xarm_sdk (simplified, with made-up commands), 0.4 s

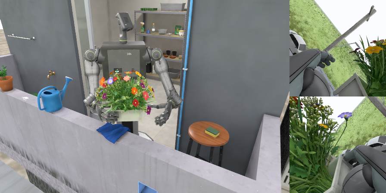R 642 -37 1055, 21 97 -10, 98 -21 1, 89, tips 18 -5 148, 25 107 151, 5 98 150, -15 100 144, -33 106 130. L 644 172 1041, 19 -98 -7, -98 -20 3, 114, tips 18 28 138, 25 -139 139, 5 -140 140, -15 -140 135, -33 -137 112. Camera 1701 44 1665, -90 7 -44, 8 100 0
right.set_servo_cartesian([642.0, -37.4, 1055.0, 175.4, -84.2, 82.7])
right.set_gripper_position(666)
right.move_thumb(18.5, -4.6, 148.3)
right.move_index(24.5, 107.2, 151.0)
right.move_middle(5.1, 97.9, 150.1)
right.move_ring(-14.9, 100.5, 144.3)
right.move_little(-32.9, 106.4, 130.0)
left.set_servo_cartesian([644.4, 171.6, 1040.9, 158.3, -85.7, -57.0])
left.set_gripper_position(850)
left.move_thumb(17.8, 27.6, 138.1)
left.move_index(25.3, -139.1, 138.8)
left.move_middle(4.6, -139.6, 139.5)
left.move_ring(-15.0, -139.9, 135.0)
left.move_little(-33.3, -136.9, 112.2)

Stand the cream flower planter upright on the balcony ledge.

right.set_servo_cartesian([642.0, -37.9, 1055.4, 175.8, -84.4, 82.3])
right.set_gripper_position(555)
right.move_thumb(16.3, 38.3, 147.3)
right.move_index(25.6, 98.8, 152.0)
right.move_middle(4.8, 86.4, 148.4)
right.move_ring(-14.9, 103.5, 144.3)
right.move_little(-34.9, 98.0, 131.9)
left.set_servo_cartesian([644.2, 107.0, 1052.9, 162.4, -86.0, -61.2])
left.move_thumb(17.7, 27.8, 138.0)
left.move_index(25.3, -138.4, 138.8)
left.move_middle(4.6, -139.2, 139.4)
left.move_little(-33.3, -136.9, 112.1)
